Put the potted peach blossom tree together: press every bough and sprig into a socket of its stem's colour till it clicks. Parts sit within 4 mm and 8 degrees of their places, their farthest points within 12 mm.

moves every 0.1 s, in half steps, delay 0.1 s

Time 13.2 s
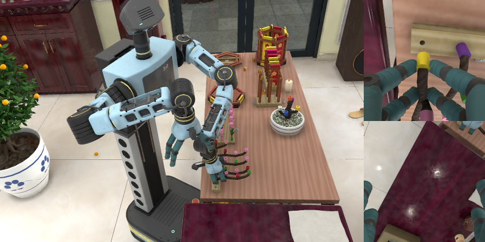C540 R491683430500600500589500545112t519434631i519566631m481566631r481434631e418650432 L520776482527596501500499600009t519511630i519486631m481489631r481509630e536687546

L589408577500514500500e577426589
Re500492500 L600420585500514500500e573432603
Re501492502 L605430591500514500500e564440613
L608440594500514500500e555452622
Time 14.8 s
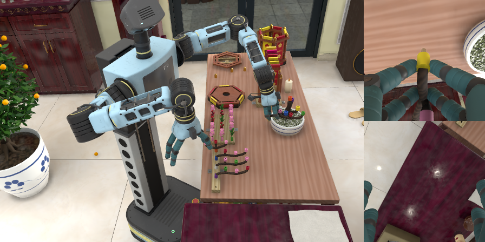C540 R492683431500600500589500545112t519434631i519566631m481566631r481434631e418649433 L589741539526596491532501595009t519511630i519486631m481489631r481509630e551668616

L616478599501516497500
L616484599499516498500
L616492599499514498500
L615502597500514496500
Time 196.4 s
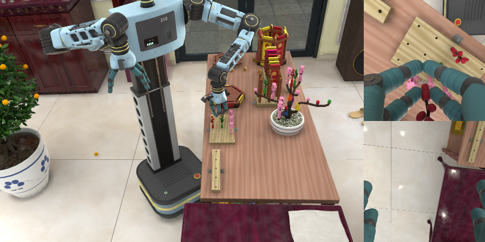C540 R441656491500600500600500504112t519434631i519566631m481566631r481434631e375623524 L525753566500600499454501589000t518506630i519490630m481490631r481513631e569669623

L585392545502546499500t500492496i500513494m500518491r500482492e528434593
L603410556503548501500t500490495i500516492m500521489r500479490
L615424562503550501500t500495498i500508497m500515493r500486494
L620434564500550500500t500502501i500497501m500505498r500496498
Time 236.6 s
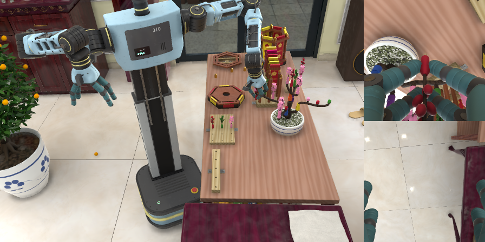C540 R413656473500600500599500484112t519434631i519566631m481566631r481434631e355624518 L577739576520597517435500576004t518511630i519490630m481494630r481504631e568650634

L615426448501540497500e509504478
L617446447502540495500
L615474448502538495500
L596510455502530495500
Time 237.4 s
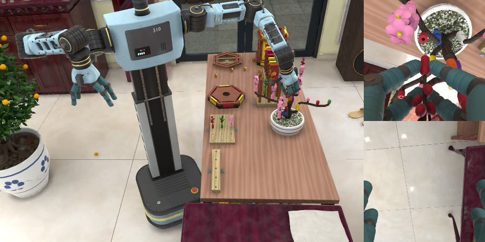C540 R413656473500600500599500484112t519434631i519566631m481566631r481434631e355623518 L609733561527596510466500594005t518511630i519490630m481494630r481504631e572653623

L499530503
hold
hold
hold
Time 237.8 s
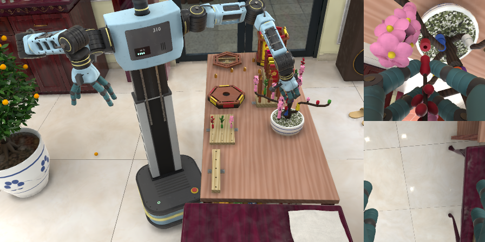C540 R413656473500600500599500484112t519434631i519566631m481566631r481434631e355623518 L609738561527596510467500594005t518511630i519490630m481494630r481504631e572653622

hold
hold
hold
L496498502
hold
hold
L496498502
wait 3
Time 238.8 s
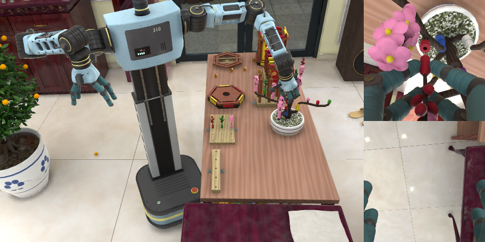C540 R413656473500600500599500484112t519434631i519566631m481566631r481434631e355623518 L609738561527596510467500594006t518511630i519490630m481494630r481504631e572653622

L498504501
L499512503499502498500
L497520504
L497524504t500489496i500520490
L498532501
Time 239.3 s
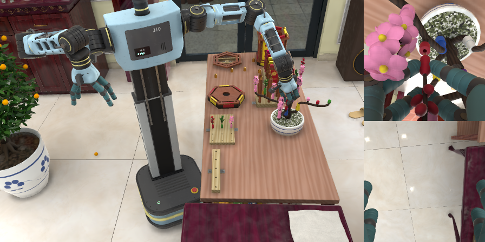C540 R413656473500600500599500484112t519434631i519566631m481566631r481434631e355623518 L609741561528596509467500595006t518512630i519490630m481494630r481504631e572654621

L500538500
L501530502
L499518503
hold
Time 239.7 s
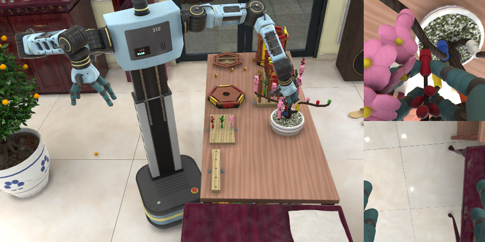C540 R412656473500600500599500484112t519434631i519566631m481566631r481434631e355623518 L609745561528596509467501595006t518512630i519490630m481494630r481504631e572655620

L499512503500500500500
L499502503
L497492504
L497492504
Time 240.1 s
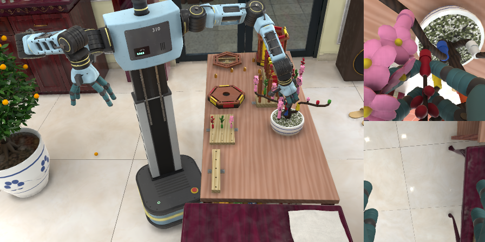C540 R413657473500600500599500484112t519434631i519566631m481566631r481434631e355623518 L609744561528596509467501594006t518512630i519490630m481494630r481504631e572655620

hold
hold
L496494502
hold
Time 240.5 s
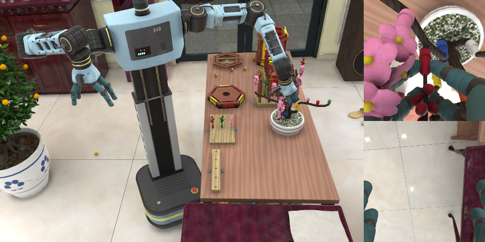C540 R413656473500600500599500484112t519434631i519566631m481566631r481434631e355623518 L609744561528596509467501595006t518512631i519490631m481494630r481504631e572655620

hold
Lt500492496i500516492m500514493r500485492
Lt500497499i500506498m500505498r500495498
Lt500501500i500499500m500499500r500501500
Lt500503500i500497500m500497500r500503500
Lt500505500i500495500m500495500r500505500
Lt500518500i500483499m500482500r500521500
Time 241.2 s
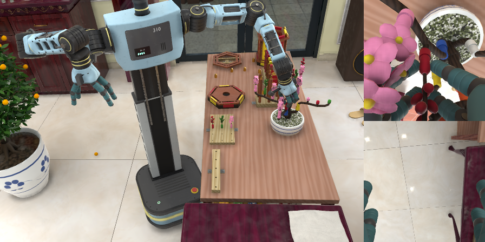C540 R413656473500600500599500484112t519434631i519566631m481566631r481434631e355623518 L609744561528596509467501595011t518514631i519487631m481491631r481507631e572654620

Lt500519500i500479500m500477500r500526500
Lt500514500i500484500m500480500
hold
hold
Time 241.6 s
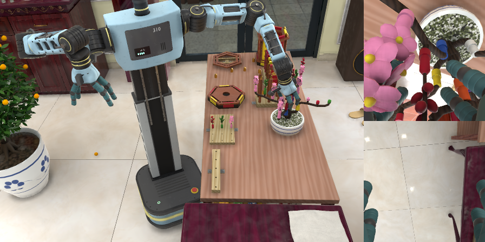C540 R413656473500600500599500484112t519434631i519566631m481566631r481434631e355623518 L609744561528596509467501595048t518532631i519468631m481469631r481531631e572654620

L499494503
L499476503
L498450501
L498420501
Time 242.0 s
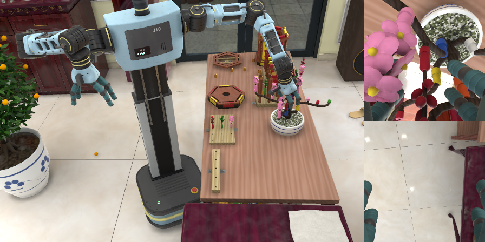C540 R413656473500600500599500484112t519434631i519566631m481566631r481434631e355623518 L609742561528596509467501595049t518533631i519468631m481467631r481533631e572654621

L495396503
L481382507
L460386513
L427420524500502500500
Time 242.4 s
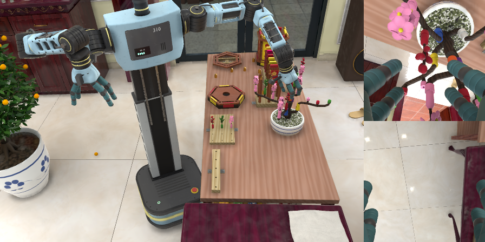C540 R413656473500600500599500484112t519434631i519566631m481566631r481434631e355623518 L608726561528596508468501595049t518533631i519468631m481467631r481533631e571651626

Re502498499 L399464534502504499500e481494552
L381508538
L374538539501504502500
L374558539501504502500
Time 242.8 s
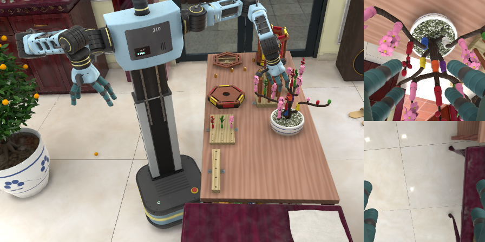C540 R413656473500600500599500484112t519434631i519566631m481566631r481434631e355623518 L593720566529595508469501595049t518533631i519468631m481467631r481533631e568649635

L377570540502504504500
L379576539502504504500
L383580539501504502500
L387584538501504502500
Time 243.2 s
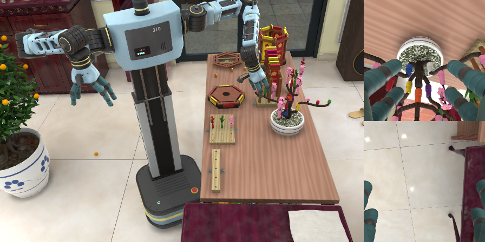C540 R413656473500600500599500484112t519434631i519566631m481566631r481434631e355623518 L574731572529595508471500596049t518533631i519468631m481467631r481533631e567649638

L392588535499504503500
L398594532499504503500
L406602531499504503500
L417610527501504502500
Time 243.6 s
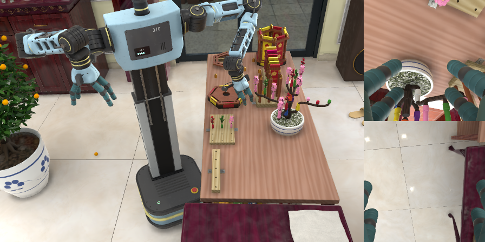C540 R413656473500600500599500484112t519434631i519566631m481566631r481434631e355623518 L555748578529595508474500597049t518533631i519468631m481467631r481533631e570653629

L434614524501504502500
L455608518e506560417
L472598511e501552430
L487578506499502503500e497540444
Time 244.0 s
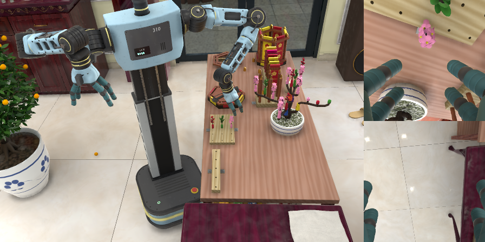C540 R413656473500600500599500484112t519434631i519566631m481566631r481434631e355623518 L547764580529595508475500597049t518533631i519468631m481467631r481533631e572661618

L495560504
L499536503
hold
L498506501
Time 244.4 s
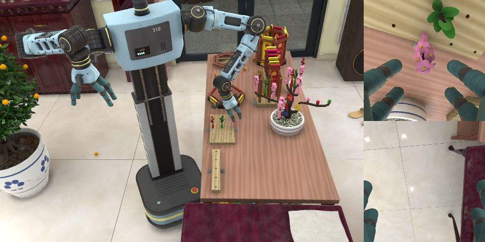C540 R413656473500600500599500484112t519434631i519566631m481566631r481434631e355623518 L546774581528596508476499597049t518533631i519468631m481467631r481533631e572666610

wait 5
L501500502
hold
hold
hold
L499514503499500498500t500495500i500505500m500505500r500495500
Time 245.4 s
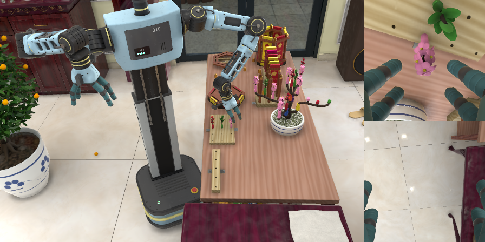C540 R413656473500600500599500484112t519434631i519566631m481566631r481434631e355623518 L546774580528596507476500597049t518533631i519468631m481467631r481533631e572667610

L499530503
L499546503t500495500i500505500m500505500r500495500
L501554502t500495500i500505500m500505500r500495500
L500554500t500495500i500505500m500505500r500495500
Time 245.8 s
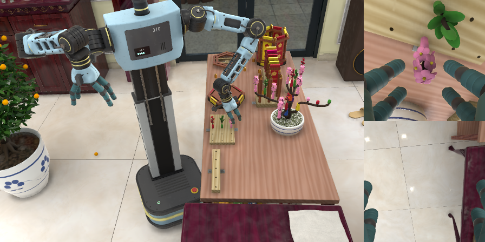C540 R413656473500600500599500484112t519434631i519566631m481566631r481434631e355623518 L546779581529595507476500597040t518528631i519472631m481472631r481529631e571670607

L498548501t500495500i500505500m500505500r500495500
L498536501t500495500i500505500m500505500r500495500
L499524503t500495500i500505500m500505500r500495500
L501514502t500495500i500505500m500505500r500495500
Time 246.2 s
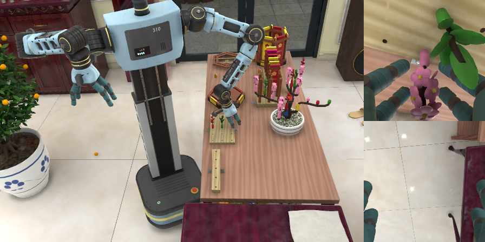C540 R413656473500600500599500484112t519434631i519566631m481566631r481434631e355623518 L546786580529595507476500597030t518522631i519477631m481477631r481524631e569674604

Lt500495500i500505500m500505500r500495500
Lt500495500i500505500m500505500r500495500
Lt500495500i500505500m500505500r500495500
Lt500495500i500505500m500505500r500495500
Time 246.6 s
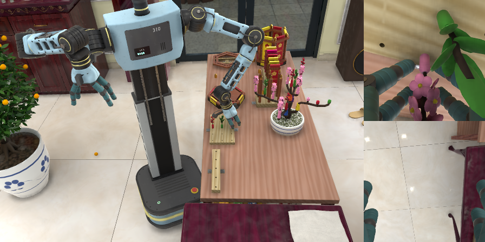C540 R413656473500600500599500484112t519434631i519566631m481566631r481434631e355623518 L546788580529595507476500597017t518516631i519483631m481483631r481518631e569675603

Lt500495500i500505500m500505500r500495500
Lt500495500i500505500m500505500r500495500
Lt501500500i500501500m500505500r500495500
Lt500501500m500505500r500495500
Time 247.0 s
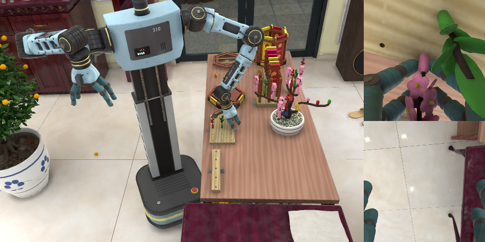C540 R413656473500600500599500484112t519434631i519566631m481566631r481434631e355623518 L546788581529596507476500597009t518512631i519487631m481488631r481513631e569675603

Li500500499m500505500r500495500
Lm500505500r500495500
Lt500498500i500502500m500501500r500499500
L499486503t500493497i500510496m500507496r500492496
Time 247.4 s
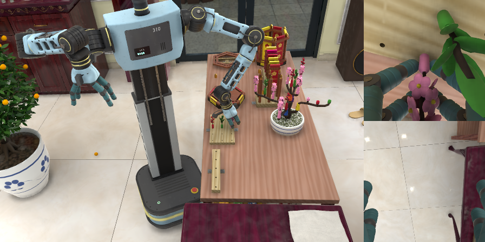C540 R413656473500600500599500484112t519434631i519566631m481566631r481434631e355623518 L546788580529596507476500597010t518513631i519486631m481493631r481508631e569675603

L499462503t500488495i500518493m500515492r500485492
L498430501t500486493i500522489m500519489r500481489
L498398501i500521490
L498374501
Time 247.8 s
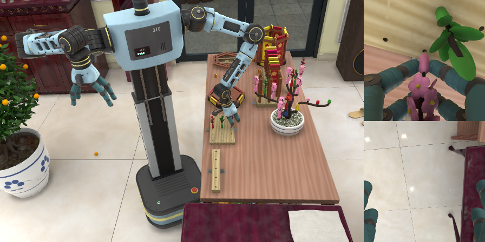C540 R413656473500600500599500484112t519434631i519566631m481566631r481434631e355623518 L546781580529596507476500597005t518510630i519489631m481495630r481506630e571670608

L501360502500498500500
L512356501500496500500
L530356498500494500500
L552362497500492500500
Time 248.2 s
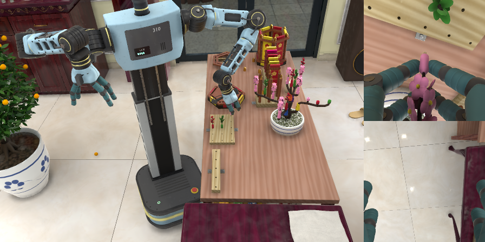C540 R413656473500600500599500484112t519434631i519566631m481566631r481434631e355623518 L547762580528596507475500597004t518510630i519489631m481495630r481506630e572660618

L572370496502492499500
L587378495502492499500e463456596
L598386495502492499500
L606392493500490500500
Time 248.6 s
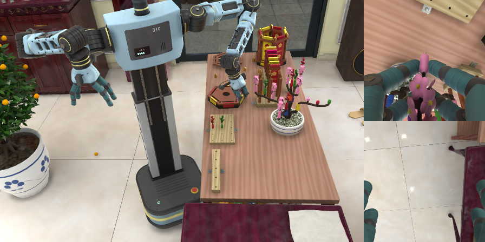C540 R413656473500600500599500484112t519434631i519566631m481566631r481434631e355623518 L557741579528596508471500596004t518510630i519489630m481495630r481506630e568650635

L611398490499490498500
L615400490499490498500
L617404489500490500500
L620406490500490500500e500506500
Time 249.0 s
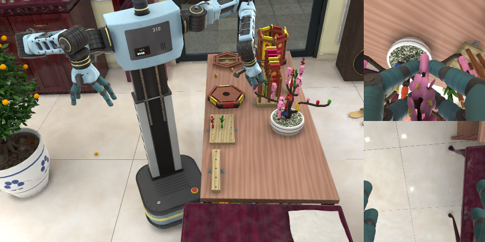C540 R413656473500600500599500484112t519434631i519566631m481566631r481434631e355623518 L576723578527596510466500594004t518510630i519489630m481495630r481506630e562647645

L622408489500490500500e507512492
L623410491499492498500
L624414490499492498500
L624416490499490498500
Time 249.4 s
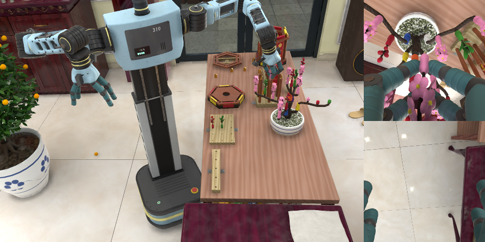C540 R413656473500600500599500484112t519434631i519566631m481566631r481434631e355623518 L594710576526596511461500592004t518510630i519489630m481495630r481506630e563648644

L628420488501490497500
L630428488501490497500
L634438488501492497500
L630466488501492497500
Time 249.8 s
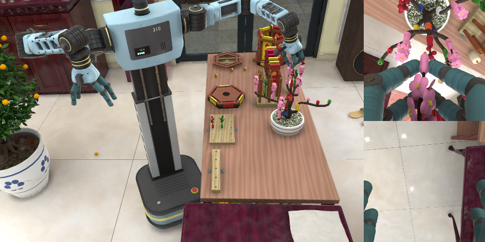C540 R413656473500600500599500484112t519434631i519566631m481566631r481434631e355623518 L617696574525596513456500590004t518510630i519489630m481495630r481505630e569648633

L617510489501492497500
L590558492501492497500
L554602496500494496500
L525628501
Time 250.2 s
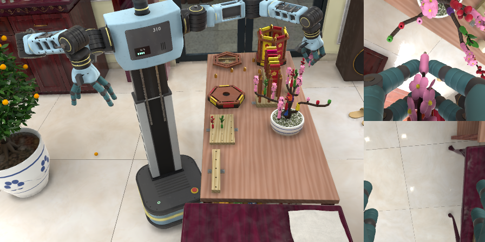C540 R413656473500600500599500484112t519434631i519566631m481566631r481434631e355623518 L634696572524596514453499588004t518510630i519489630m481495630r481505630e572649624

L508642503
L500638504
L497626504
L497606504t500489495i500520489
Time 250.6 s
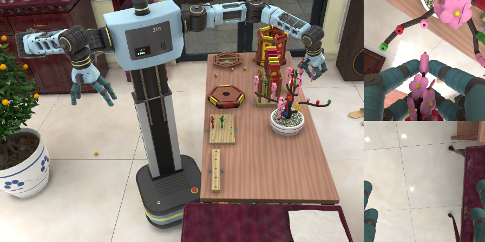C540 R413656474500600500599500484112t519434631i519566631m481566631r481434631e355623518 L638717572525596515451500587004t518510630i519489630m481495630r481505630e573652620

L496584502
L496556502
L496530502
hold
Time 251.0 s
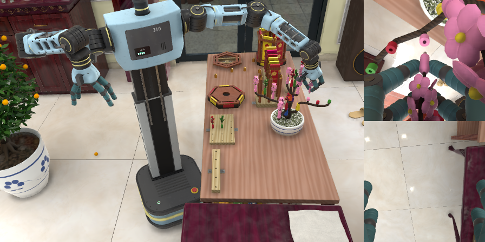C540 R413656473500600500599500484112t519434631i519566631m481566631r481434631e355623518 L638733572526596515451500587005t518510630i519489630m481495630r481506630e573655616

L496502502
hold
hold
hold
hold
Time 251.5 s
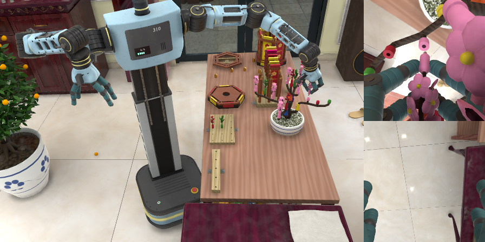C540 R413656473500600500599500484112t519434631i519566631m481566631r481434631e355623518 L638735572526596514451500587005t518511630i519489630m481495630r481506630e573655616

hold
L496496502
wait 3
L498506501497500499500
L498514501496500497500
L498520501
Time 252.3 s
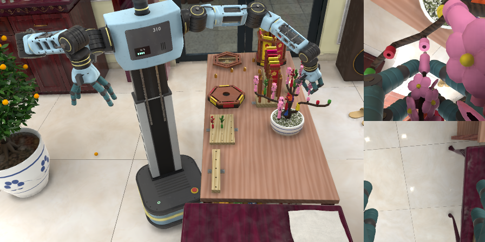C540 R413656473500600500599500484112t519434631i519566631m481566631r481434631e355623518 L637735572526596514451501587006t518511630i519489630m481495630r481506630e573655616

L498524501
L498532501
L498538501
L499532503
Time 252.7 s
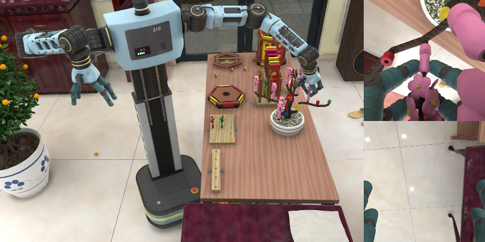C540 R413656473500600500599500484112t519434631i519566631m481566631r481434631e355623518 L638739572527595513451502587006t518511630i519489630m481495630r481505630e573656615

hold
hold
L499510503
L498502501
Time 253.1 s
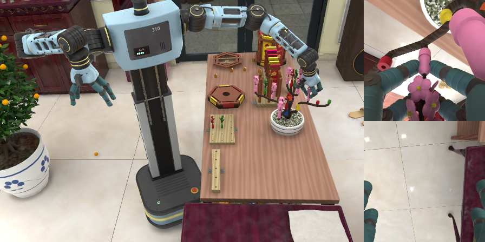C540 R412657473500600500599500484112t519434631i519566631m481566631r481434631e355623518 L638741572527596513451502587005t518510630i519489630m481495630r481506630e573658614

L498492501
L496490502
hold
hold
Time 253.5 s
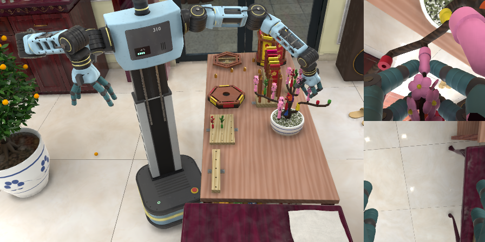C540 R414656473500600500599500484112t519434631i519566631m481566631r481434631e355623518 L638741572527596513451502587006t518511630i519489630m481495630r481506630e573657615

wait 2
Lt500494498i500511496m500509496r500491496
Lt500500499i500501500m500499500r500499500
Lt500502500i500498500m500498500r500502500
Lt500504500i500496500m500496500r500504500
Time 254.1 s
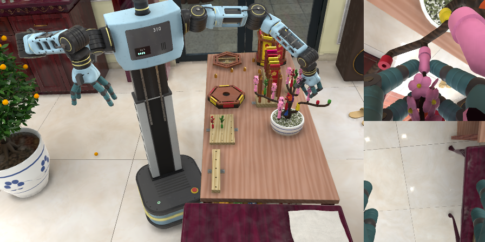C540 R413656473500600500599500484112t519434631i519566631m481566631r481434631e355623518 L638740572527595513451502587007t518511630i519488631m481494630r481506630e573657615

Lt500511500i500490499m500487500r500514500
Lt500522501i500477500m500476501r500524501
L498498501t500517500i500483500r500522500
Lm500484500r500516500
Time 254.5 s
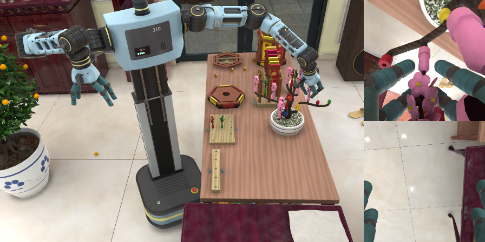C540 R413656473500600500599500484112t519434631i519566631m481566631r481434631e355623518 L637740572527595513451502587028t518522631i519479631m481483631r481517631e573657615

Lt500503500i500496500
hold
L496484502
L496460502
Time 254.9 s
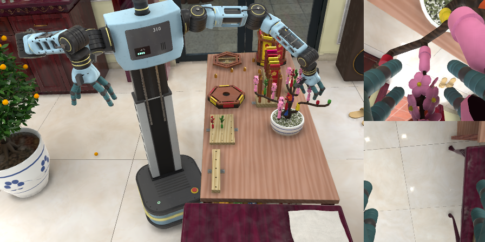C540 R413656473500600500599500484112t519434631i519566631m481566631r481434631e355623518 L638740572527595513451502587050t518533631i519467631m481468631r481532631e573657615

L498428501
L497396499
L496372502
L496358502
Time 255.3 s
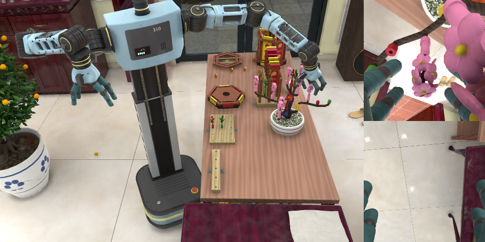C540 R413656473500600500599500484112t519434631i519566631m481566631r481434631e355623518 L638731571527595513451502587050t518533631i519467631m481467631r481533631e573654618

L495350503501502502500
L493348504500504504500
L467368505502508508500
L427408509504514513500
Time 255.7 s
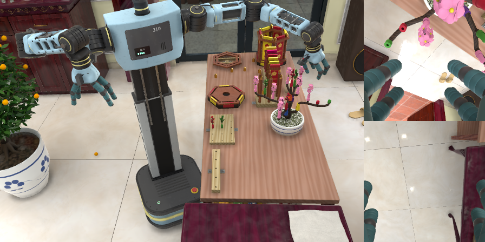C540 R413656473500600500599500484112t519434631i519566631m481566631r481434631e355623518 L637708571526596512452502588050t518533631i519467631m481467631r481533631e572650623

Re502500499 L390456512503518516500e484494554
L367498516504520518500
L359530516503522521500
L357550517504522522500
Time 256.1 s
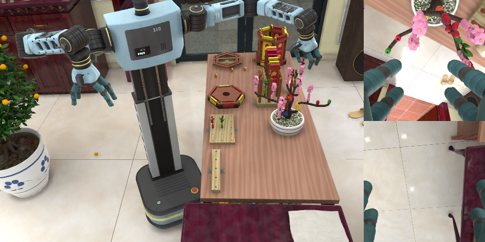C540 R413656473500600500599500484112t519434631i519566631m481566631r481434631e355623518 L621698573520597511461497592050t518533631i519467631m481467631r481533631e569648633

L359562516503522523500
L360568515503522523500
L360572515502522521500
L362574514500522522500e483504533
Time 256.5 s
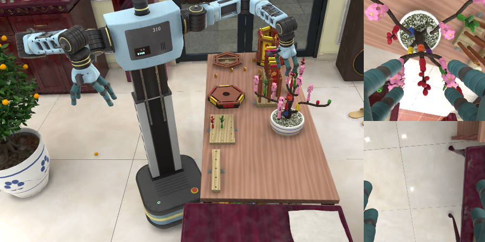C540 R413656473500600500599500484112t519434631i519566631m481566631r481434631e355623518 L601706575512599511472493596050t518533631i519467631m481467631r481533631e566648640

L363576516500522522500e485500523
L365578515498522523500e488502521
L366582517500524522500
L367582514497524521500
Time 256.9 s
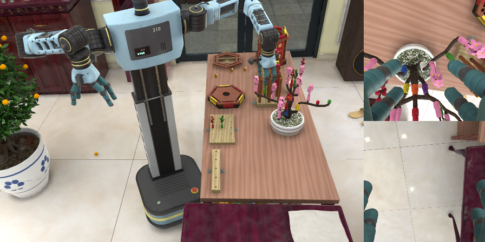C540 R413656473500600500599500484112t519434631i519566631m481566631r481434631e355623518 L580718577503599511485490598050t518533631i519467631m481467631r481533631e563647644

L367582514497524521500
L367582514497522521500
L367582516497522521500
L369584515495522522500
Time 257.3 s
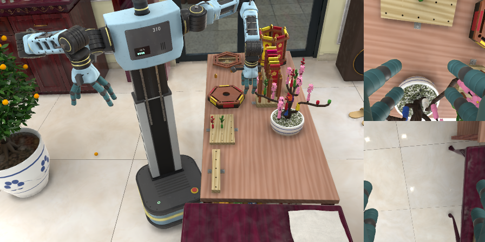C540 R413656473500600500599500484112t519434631i519566631m481566631r481434631e355623518 L557733579493599510501490600050t518533631i519467631m481467631r481533631e564647643

L370584517494522521500
L372586516494522521500
L374588515494522521500
L376590516494522521500
